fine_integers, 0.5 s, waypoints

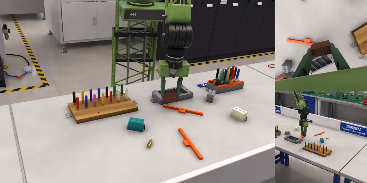R 903 -17 72, 0 0 -100, -6 -100 0, 51. Base. Camera 1832 -333 583, -87 17 -46, 16 98 6
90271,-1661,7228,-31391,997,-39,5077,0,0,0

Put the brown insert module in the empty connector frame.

84639,-1440,7332,-28455,13275,-6,4102,-20,55,3
